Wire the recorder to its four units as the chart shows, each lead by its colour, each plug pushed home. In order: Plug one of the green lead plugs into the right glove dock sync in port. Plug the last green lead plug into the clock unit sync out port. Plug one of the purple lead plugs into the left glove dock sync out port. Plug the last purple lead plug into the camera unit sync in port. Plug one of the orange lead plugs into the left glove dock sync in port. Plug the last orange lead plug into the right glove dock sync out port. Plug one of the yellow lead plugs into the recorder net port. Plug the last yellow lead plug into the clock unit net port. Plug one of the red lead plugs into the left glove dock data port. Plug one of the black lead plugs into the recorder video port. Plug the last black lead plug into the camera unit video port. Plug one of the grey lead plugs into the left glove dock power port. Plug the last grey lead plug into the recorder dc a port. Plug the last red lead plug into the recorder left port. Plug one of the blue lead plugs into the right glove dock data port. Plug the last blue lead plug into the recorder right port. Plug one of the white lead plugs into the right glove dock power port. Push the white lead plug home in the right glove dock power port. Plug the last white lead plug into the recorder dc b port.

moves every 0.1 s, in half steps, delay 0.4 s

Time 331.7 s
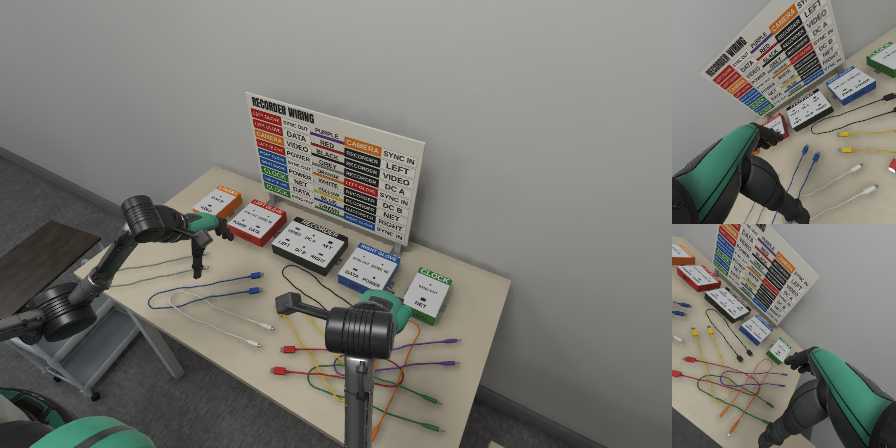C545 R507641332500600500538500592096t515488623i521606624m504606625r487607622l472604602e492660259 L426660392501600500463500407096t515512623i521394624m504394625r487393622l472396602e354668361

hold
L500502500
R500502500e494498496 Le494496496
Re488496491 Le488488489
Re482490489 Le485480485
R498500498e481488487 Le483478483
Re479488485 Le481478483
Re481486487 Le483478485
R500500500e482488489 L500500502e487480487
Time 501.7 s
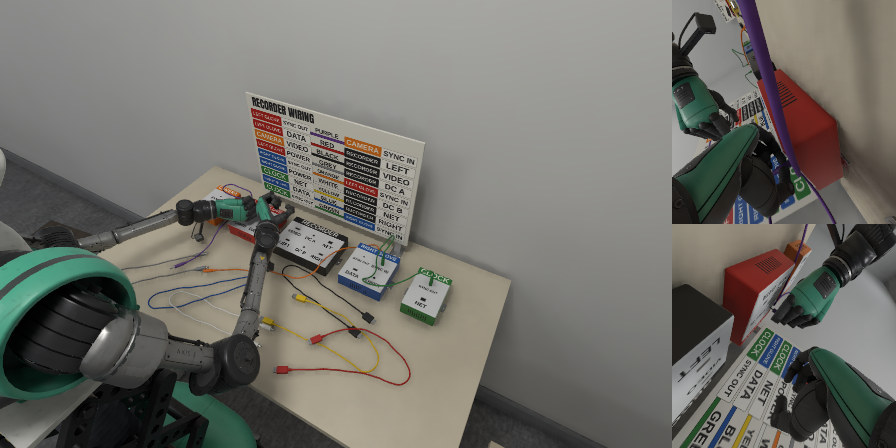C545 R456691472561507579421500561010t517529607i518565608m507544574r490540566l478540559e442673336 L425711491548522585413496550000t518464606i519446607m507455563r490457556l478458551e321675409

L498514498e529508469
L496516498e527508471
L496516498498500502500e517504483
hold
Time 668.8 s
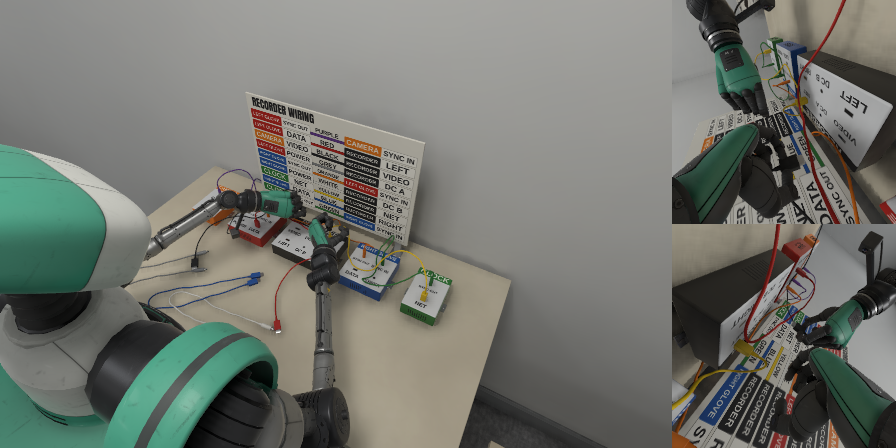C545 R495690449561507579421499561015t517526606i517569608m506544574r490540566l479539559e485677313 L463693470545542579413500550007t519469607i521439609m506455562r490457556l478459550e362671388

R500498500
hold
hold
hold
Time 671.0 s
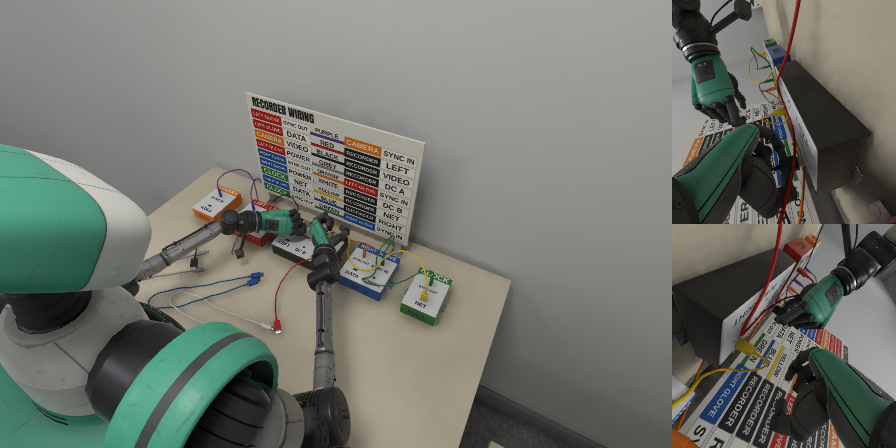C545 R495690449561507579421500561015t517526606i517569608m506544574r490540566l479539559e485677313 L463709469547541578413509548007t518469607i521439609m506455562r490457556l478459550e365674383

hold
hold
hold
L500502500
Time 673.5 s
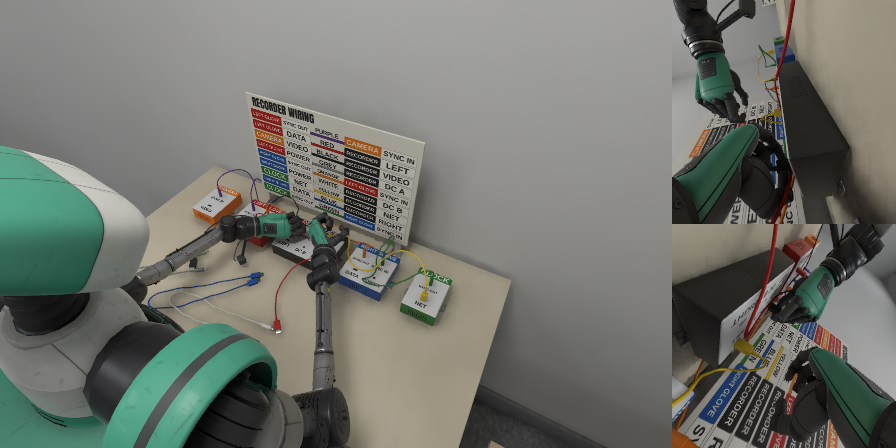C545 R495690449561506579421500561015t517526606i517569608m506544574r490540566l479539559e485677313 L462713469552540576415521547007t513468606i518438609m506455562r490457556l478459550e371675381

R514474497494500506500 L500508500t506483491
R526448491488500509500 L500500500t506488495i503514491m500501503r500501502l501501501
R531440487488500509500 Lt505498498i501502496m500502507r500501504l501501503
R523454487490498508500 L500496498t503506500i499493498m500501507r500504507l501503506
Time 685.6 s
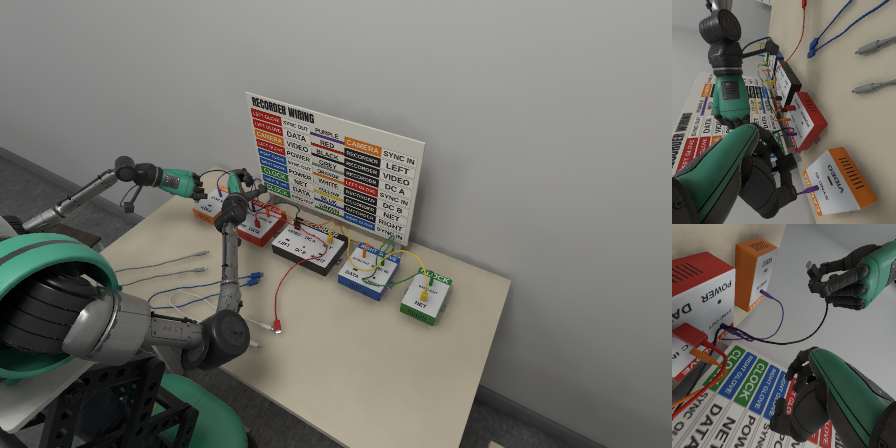C545 R435679482561517577422500562015t517526606i517569608m506544574r490540566l479539559e436670346 L386692483526570566407500536007t518469606i518439608m507455563r490457556l478459551e285674418

R470554493504500496500 Le494492508
R488540495 Lt501492496i502511495
R496518498 L500500498t501495498i502508497l500499499
Lt500497498i501506497
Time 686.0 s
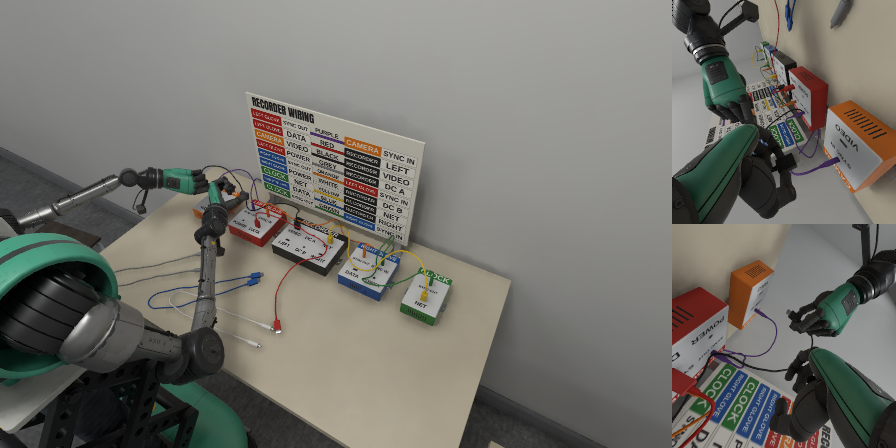C545 R419685478561508579421500561015t517526606i517569608m506544574r490540566l479539559e418680342 L387693499546537581413500549006t517468606i518439608m507455563r490457556l478459551e279670422

Lt500497498i501507497
L500502500
L498528494502500498500
L497560486
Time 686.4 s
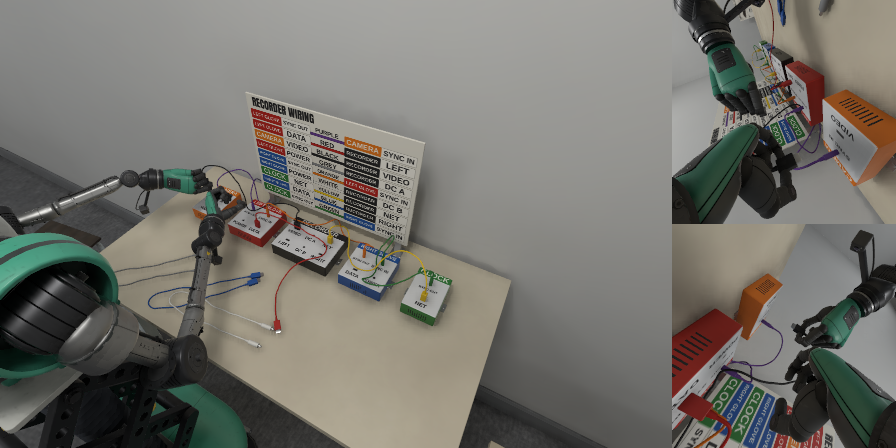C545 R418691477561507579421500561015t517526606i517569608m506544574r490540566l479539559e413682341 L387693499546536581413500550007t518469606i518439608m507455563r490457556l478458551e279670423

L497572486502498500500
L498560490
L500540496
L500526498
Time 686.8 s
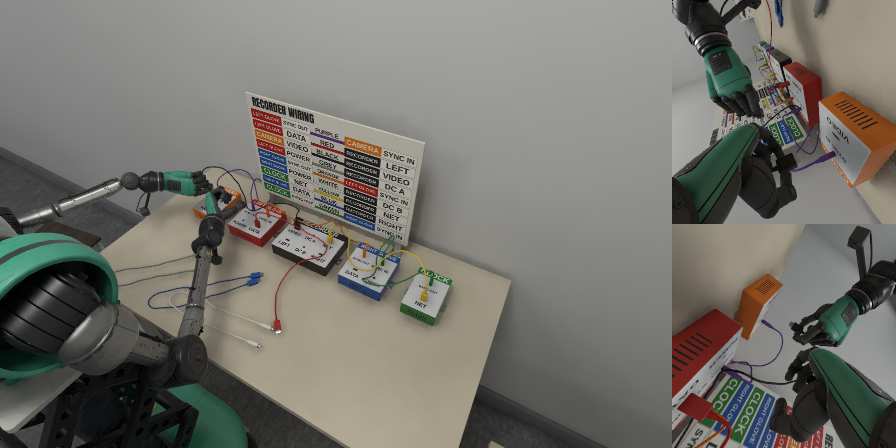C545 R418691477561507579421500561015t517526606i517569608m506544574r490540566l479539559e413682341 L387699498546535581413500550007t518469606i518439608m507455563r490457556l478458550e279671421

L500514500
L500506500
L500500500
hold
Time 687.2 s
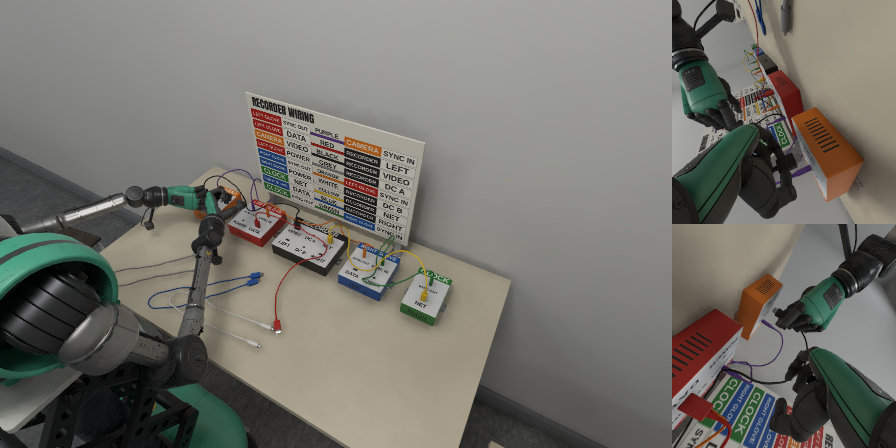C545 R418691477561507579421500561015t517526606i517569608m506544574r490540566l479539559e413682341 L386708497546535582413499549007t518469606i518439608m507455563r490457556l478458550e281673418

hold
L500500498500500504500
L500502498498500506500
L500502500
L500504500
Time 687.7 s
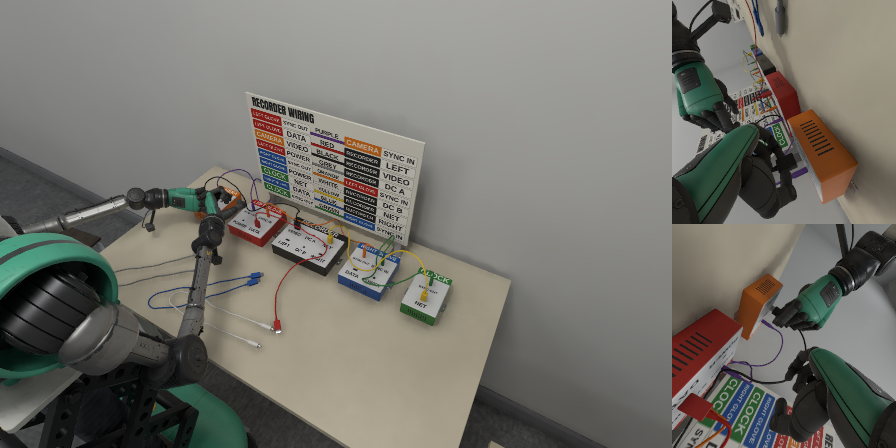C545 R418691477561507579421500561015t517526606i517569608m506544574r490540566l479539559e413682341 L386709497545535582413499549007t518469606i518439608m507455563r490457556l478458550e282674418

L500506500
L500510500
hold
hold
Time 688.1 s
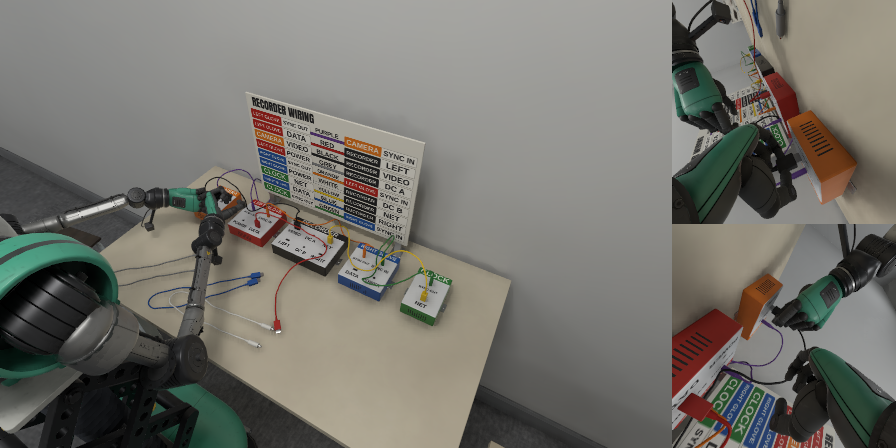C545 R418691477561507579421500561015t517526606i517569608m506544574r490540566l479539559e413682341 L386710497545537582413497549007t518469606i518439608m507455563r490457556l478458550e281673419

Lt501495498i502509496
Lt501494497i502510495
L500504500t501492496i502511494l501501501
L498504500498500498500t502487493i503516491m500500501r499500501
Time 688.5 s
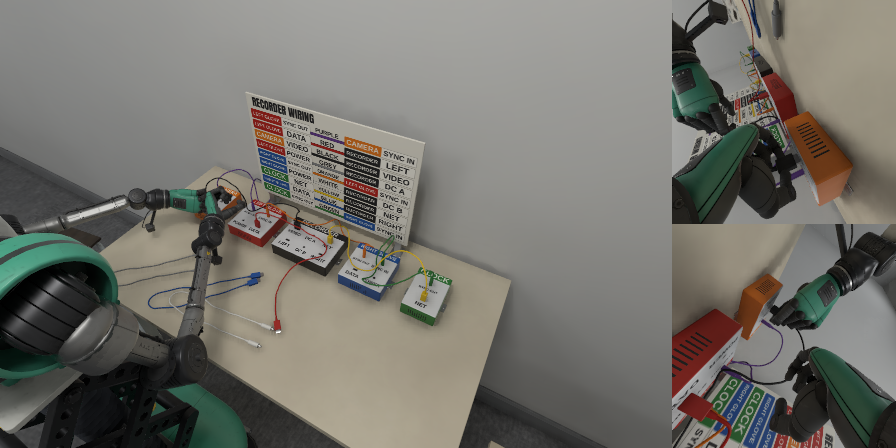C545 R418691477561507579421500561015t517526606i517569608m506544574r490540566l479539559e413682341 L387711497545537582413498549007t517468606i518439608m507455563r490457556l478458550e282673419

L498506500496502494500t502484491i504519488
L496510500496500494500
L498514500t503483491m500500499r500500499
L498516500i504518490
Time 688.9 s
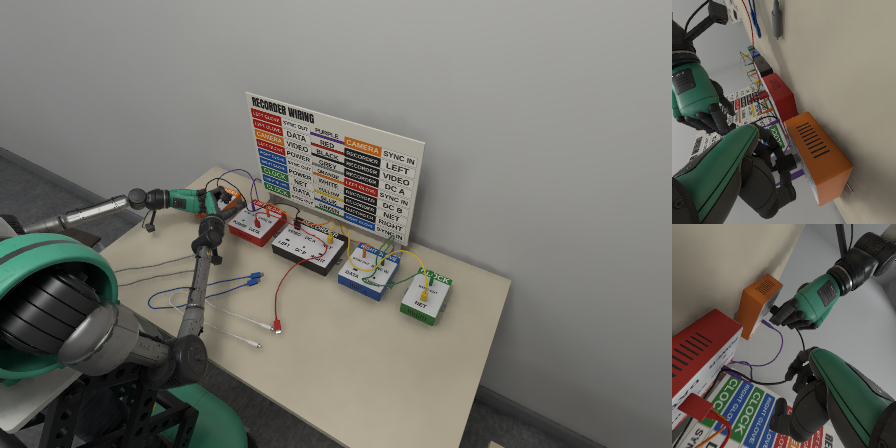C545 R418691477561507579421500561015t517526606i517569608m506544574r490540566l479539559e413682341 L387711497545537582413497549006t517468606i518439608m507455563r490457556l478458550e282673419

L498518498
L498520498
L498522498
L498522500
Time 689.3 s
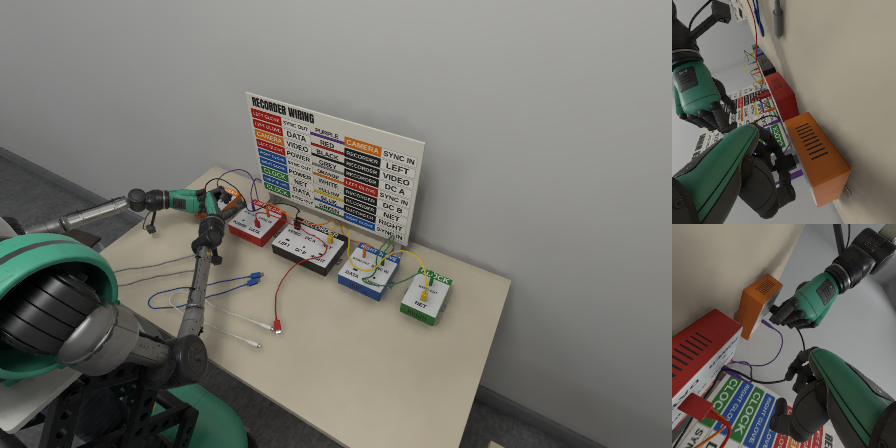C545 R418690477561507579421500561015t517526606i517569608m506544574r490540566l479539559e413682341 L387712497546536581413502549006t516468606i518440608m507455563r490457556l478459551e283674417

hold
hold
hold
R522486493492500506500 L500506500t504486493i503516492
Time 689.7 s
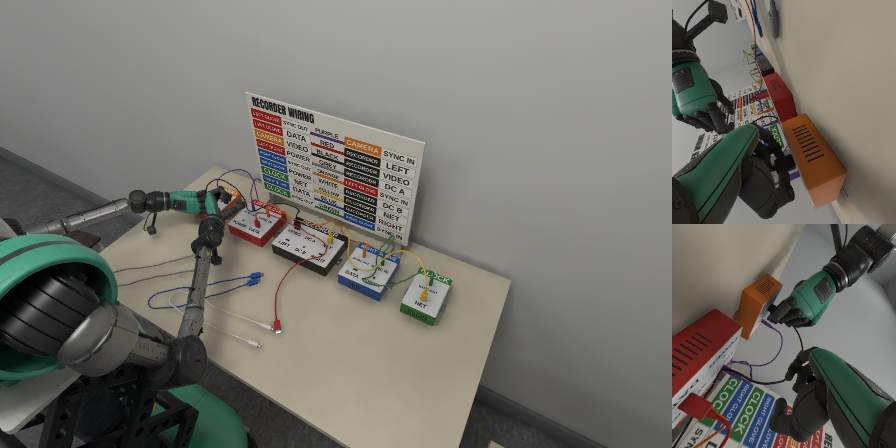C545 R418690477561507579421500561015t517526606i517569608m506544574r490540566l479539559e413682341 L387713497546536581413501549006t515468606i518439608m507455562r490457556l478459551e284675417

R539474482483500513500 L500500500t502494497i502507497e492494506
R535478483485500511500 L500500500500502500500t500501500i500501500e494496506
L498498496500500500500i499499500e492496502
L489482483500496502500t498502500i499499500e468488505
